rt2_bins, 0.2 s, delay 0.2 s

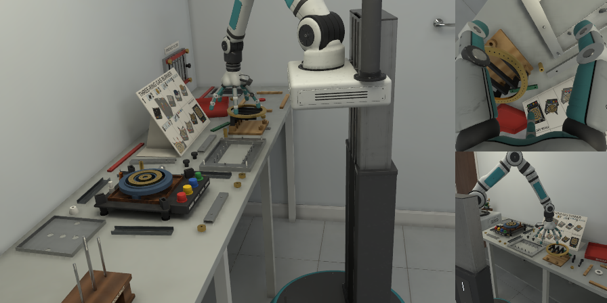R 383 -384 138, 5 -1 -100, 98 -18 5, 158, tips 0 -101 140, 96 -31 140, 59 81 140, -59 81 140, -96 -31 140. Base. Camera 202 1596 735, 11 -92 -37, -99 -8 -8

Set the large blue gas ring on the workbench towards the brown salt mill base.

0 146 168 128 127 129 128 0 128 128 128 128 128 128 128 128 128 128 128 128 128 128 128 128 128 128
